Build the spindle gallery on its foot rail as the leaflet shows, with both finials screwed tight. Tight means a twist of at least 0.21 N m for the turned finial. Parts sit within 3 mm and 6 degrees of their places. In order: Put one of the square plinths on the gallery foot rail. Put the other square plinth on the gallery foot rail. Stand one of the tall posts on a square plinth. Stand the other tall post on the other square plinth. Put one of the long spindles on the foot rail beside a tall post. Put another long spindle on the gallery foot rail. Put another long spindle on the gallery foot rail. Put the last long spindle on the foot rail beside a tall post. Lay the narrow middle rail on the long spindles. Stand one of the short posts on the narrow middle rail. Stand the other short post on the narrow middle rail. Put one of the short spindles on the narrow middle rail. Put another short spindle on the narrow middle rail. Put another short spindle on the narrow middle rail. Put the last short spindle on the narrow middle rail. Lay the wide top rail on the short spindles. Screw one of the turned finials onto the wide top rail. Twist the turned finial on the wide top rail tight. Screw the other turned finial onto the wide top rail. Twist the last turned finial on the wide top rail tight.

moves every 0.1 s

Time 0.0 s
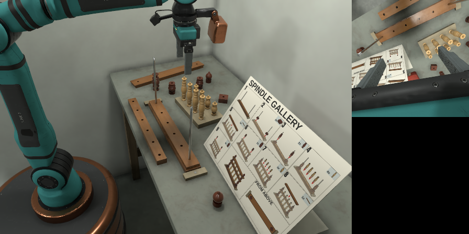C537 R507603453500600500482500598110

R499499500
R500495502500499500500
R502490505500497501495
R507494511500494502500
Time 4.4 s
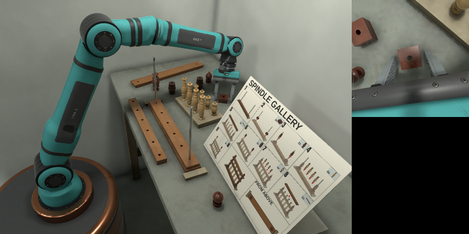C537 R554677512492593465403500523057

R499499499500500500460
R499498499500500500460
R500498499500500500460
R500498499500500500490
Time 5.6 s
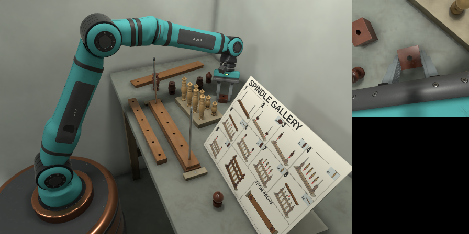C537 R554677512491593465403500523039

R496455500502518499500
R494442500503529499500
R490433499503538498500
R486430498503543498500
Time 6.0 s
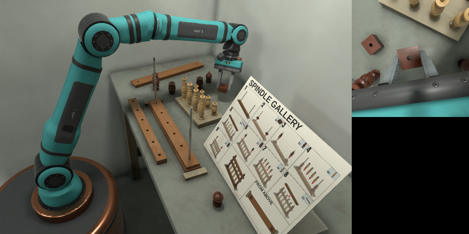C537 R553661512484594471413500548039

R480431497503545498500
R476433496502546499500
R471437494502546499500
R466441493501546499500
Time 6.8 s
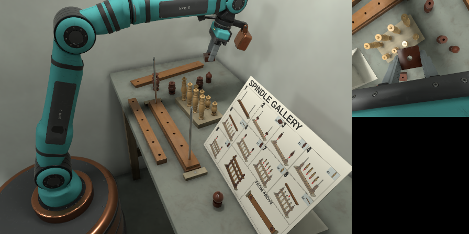C537 R532623509471596499497500600039

R434469484500545502500
R430474483501545502500
R427478482502545503500
R426480481502544503500
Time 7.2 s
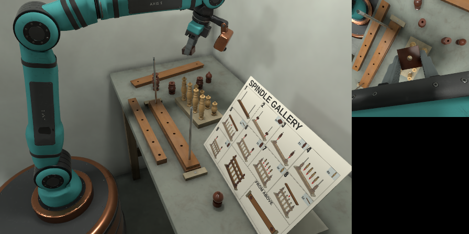C537 R514615504472595513541500591039

R427481481502543503500
R430482482502541502500
R441487485502537502500
R453493488501531501500
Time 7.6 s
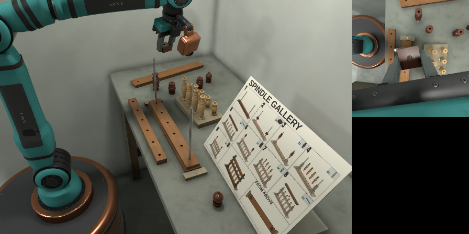C537 R488609498480594529582499558039

R470504492501523501500
R483511496500516501500
R492511498500510500500
R497506499500505500500
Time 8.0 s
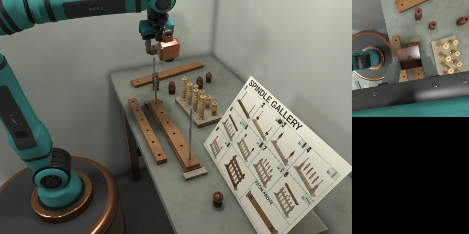C537 R481611496486593533592500538039

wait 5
R498499500
hold
hold
R499500501498500499500
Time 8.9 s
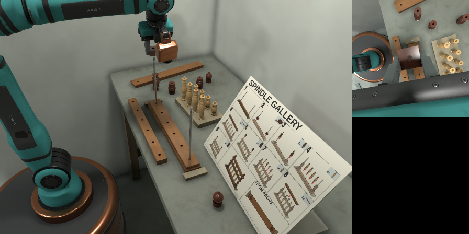C537 R480612496487593533593500536039

R499500502497500498500
hold
R498499501498500499500
hold
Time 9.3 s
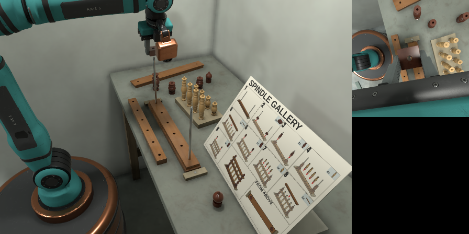C537 R480612496488594531593500536039

hold
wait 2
R500501500
R500503499
R500505499
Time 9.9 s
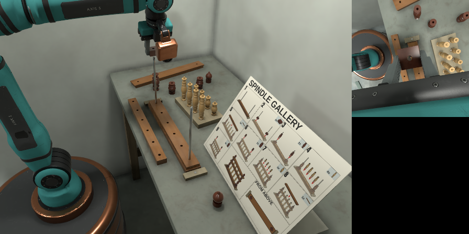C537 R480613496488595530593500537039

R499506499
R499506500
R499506500
R499506500
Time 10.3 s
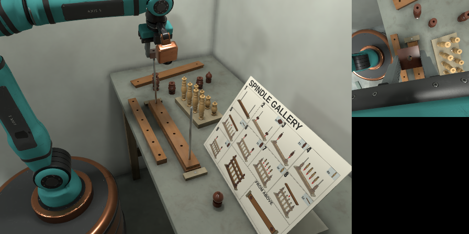C537 R480615496488595530593500537039

R499507500
R499507500
R499507499
R499506499
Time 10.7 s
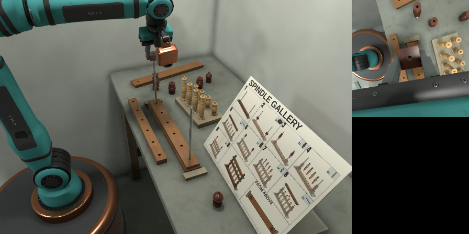C537 R480617496488595530593500537039

R499505499
R499505499
R499505500
hold
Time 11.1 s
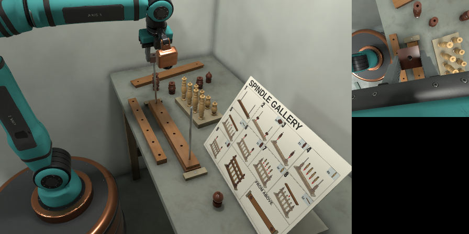C537 R480619496488594531593500536039

hold
R499499500
hold
hold
hold
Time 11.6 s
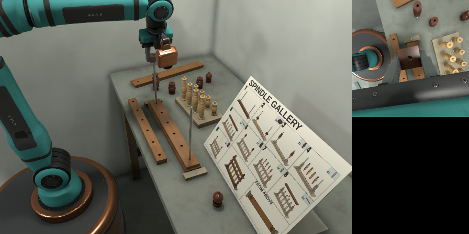C537 R480619496488595530593500537039

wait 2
R499501499
R500502499
R501502500
R502502501
R499502500
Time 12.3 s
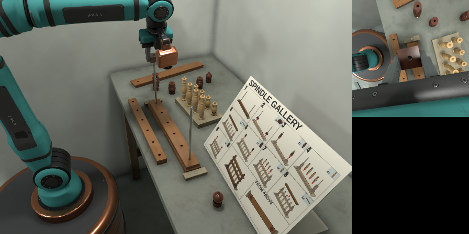C537 R480619496488594531593500537039

R496502499
R496502500
R497502502
R500502500
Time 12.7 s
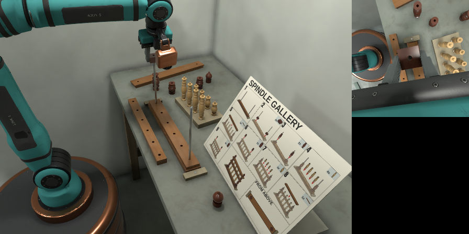C537 R480619496489595531593499536039

R501500496
R501500497
R499501499
hold
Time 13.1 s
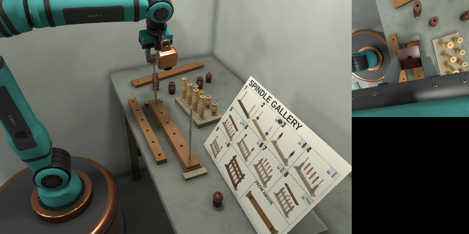C537 R480620496488594531593500537039

hold
hold
R499509499
R499521499
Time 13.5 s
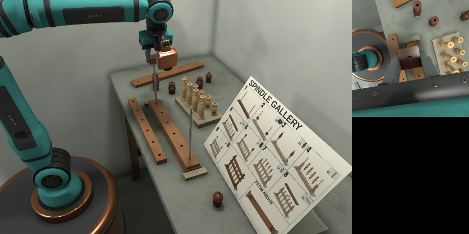C537 R480621496488595530593500536039

R499538499
R499550499
R499558499
R499562499
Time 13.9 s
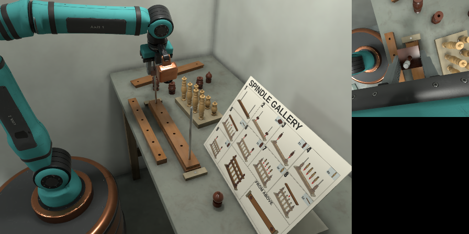C537 R480633496488594531593500537039

R499564499
R499564499
R499561499
R499556499
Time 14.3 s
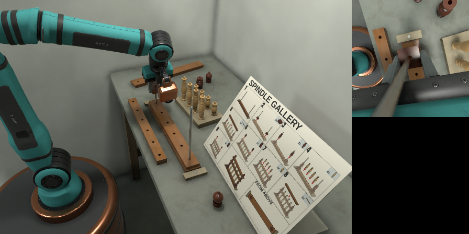C537 R480656496488594531593500537039

R499544499
R499532499
R499518499
hold
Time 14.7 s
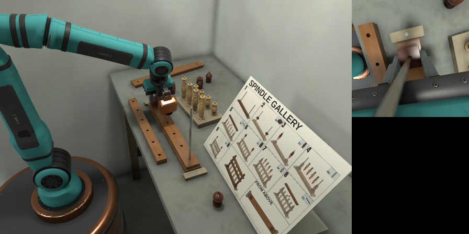C537 R480669496488594531593500537039

hold
R499500499
hold
hold
R499500499500500500518
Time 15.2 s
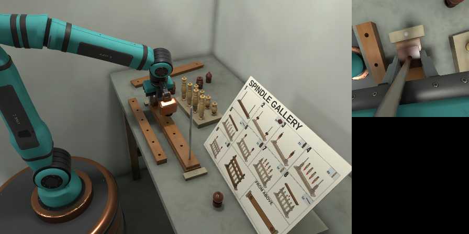C537 R480670496488594531593500536039

hold
hold
R499499500
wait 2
R499487500
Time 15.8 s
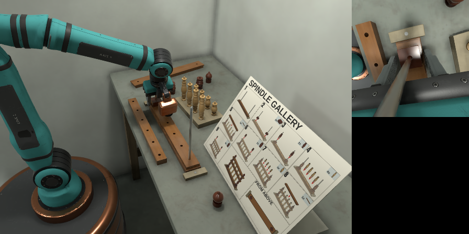C537 R480670496488594531593500536057

R499475500
R501461499
R503451497
R505438496499500500500
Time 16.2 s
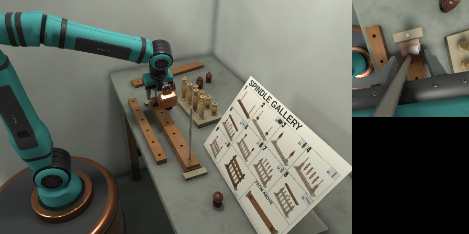C537 R481660496488595530593500536057

R506427494
R507420494498500499500
R508418493497500499500
R510417493496499498500
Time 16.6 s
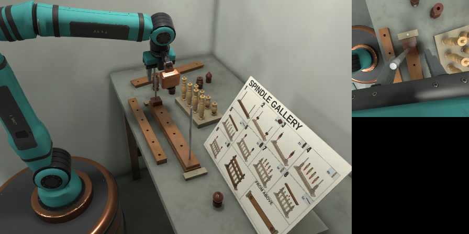C537 R483636494489595529593500536057

R513417494494500498500
R517420493489500496500
R523426494484500494500
R532442494481500493500
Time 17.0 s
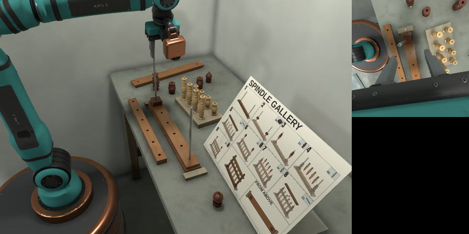C537 R488610492493598518593499536057

R540460496481500493500
R541481497486500495500
R535495499
R522501499
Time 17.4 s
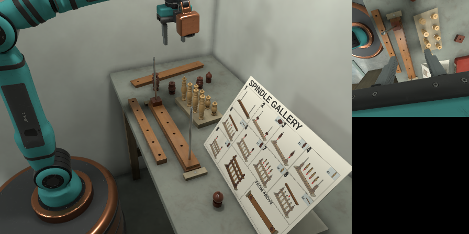C537 R501601491499600501593500537057

R511501499498500499500
hold
hold
hold
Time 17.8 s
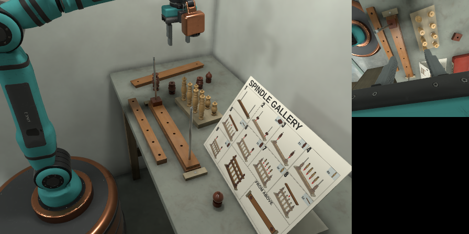C537 R504601491500600500593500537057

R502489500501500500500
R506480501501501500500
R515482503502504501500
R526495505504507501505
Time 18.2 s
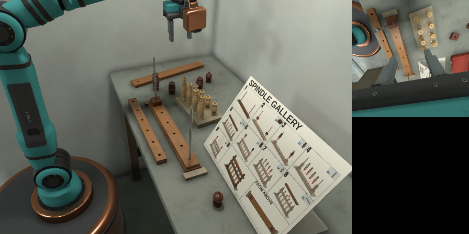C537 R506597491500600501594500535057

R540516507506510502500
R551533509507513502500
R559544511508515502500
R563550512509516502500
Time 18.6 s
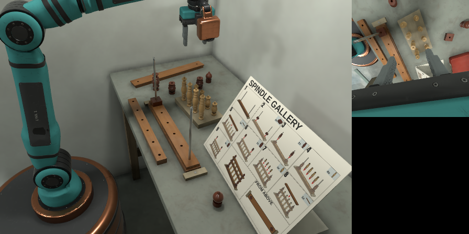C537 R521605494498600508597500523062

R565552512510516501500
R566553512510517500500
R567554511510517500500
R567554512510517499500
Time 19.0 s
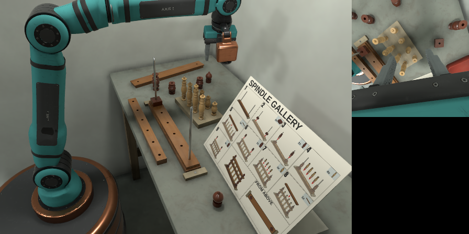C537 R542622498499598519600500505062

R567554511510517499500
R565555510510517499504
R559559503509516498500
R550564495508514498500
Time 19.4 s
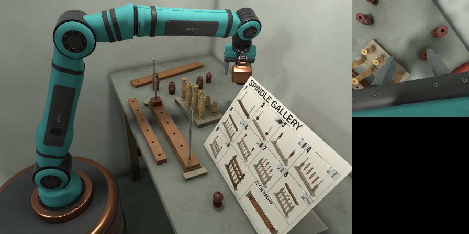C537 R561638501503596528599501488066

R532565483506511498497
R516562474505509498500
R502550472
R495536476
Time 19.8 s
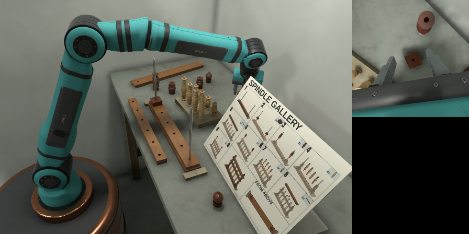C537 R572661495508593535597501475063

R494521485
hold
R498502497
hold
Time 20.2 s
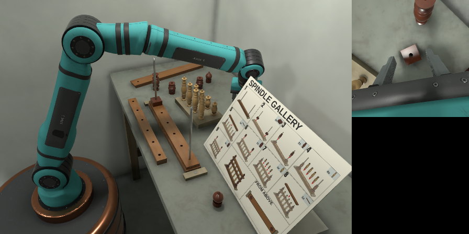C537 R571667491509593535597500475063

hold
R499499500
R499505500
R498516500
R498525500
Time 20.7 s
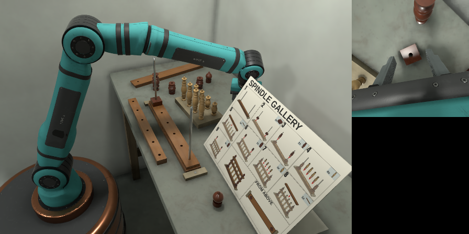C537 R571668491509593535597500475063

R499529500
R499524500
hold
R499505500
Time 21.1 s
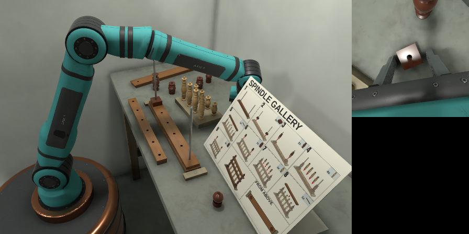C537 R571677491509593535597500475063

hold
hold
R499499500500500500460
R499499500500500500460
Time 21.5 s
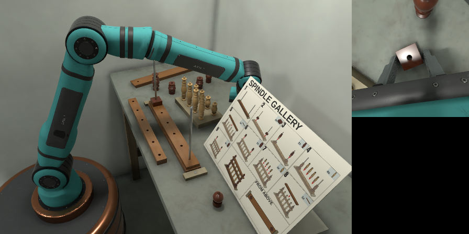C537 R571677491509593535597500475043

R499499500500500500460
R499499500500500500490
R499499500500500500490
R499499500500500500490
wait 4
R499487500499497500500
R498474499498492500500
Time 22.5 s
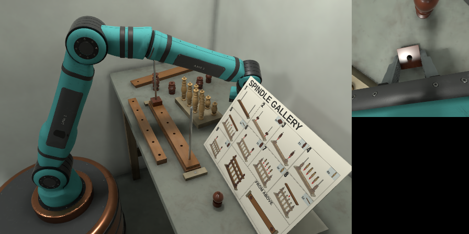C537 R571676491508594534597500476040

R497456499496481500500
R496443497495470500500
R494434496493461500500
R493429494493456500500
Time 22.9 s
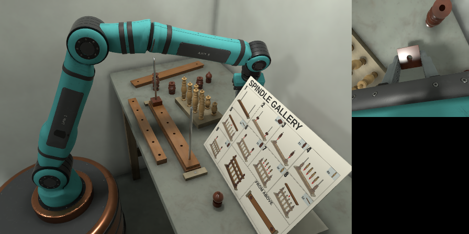C537 R570658490498596529600499509040

R491428492493454499500
R490429489493453498500
R489432487494453497500
R488435485495453497500
